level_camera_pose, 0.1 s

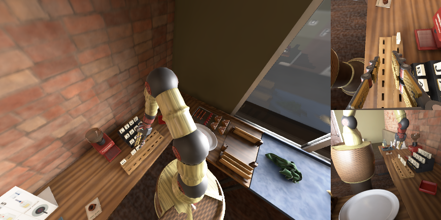R -204 823 354, -37 80 -47, -78 0 62, 29. Base. Camera 1045, 0 76 65, 100 0 0
R449706339463580453422500562029 B500500500

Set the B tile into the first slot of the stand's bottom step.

R449706339463580453422500562069
